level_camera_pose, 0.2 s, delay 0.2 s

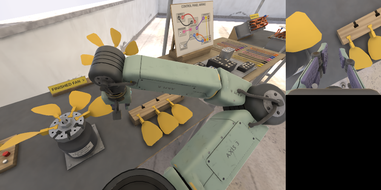R -85 358 311, -4 93 36, 99 1 10, 26. Base. Camera 558, 0 69 73, 100 0 0
R479590328496593536599501510026 B500500500

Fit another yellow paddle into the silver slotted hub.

R496605333483593533590500545026
